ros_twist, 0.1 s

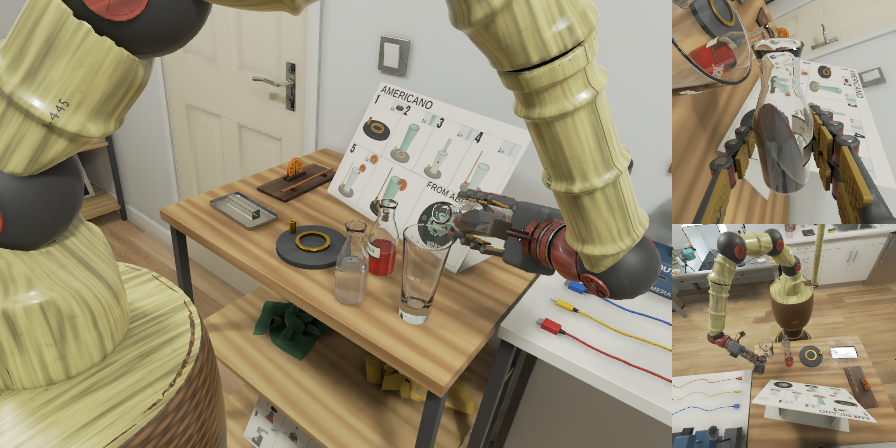R 604 -241 160, 50 81 -31, 40 9 91, 53. Base. Camera -89 -466 535, 70 51 -50, 61 -79 6

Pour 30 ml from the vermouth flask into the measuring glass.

twist: {linear: {x: 0.002, y: 0.007, z: 0.026}, angular: {x: -0.27, y: -0.37, z: 0.06}}
gripper: {position: 0.044}
cmd_vel: {linear: {x: 0.000, y: 0.000}, angular: {z: 0.00}}
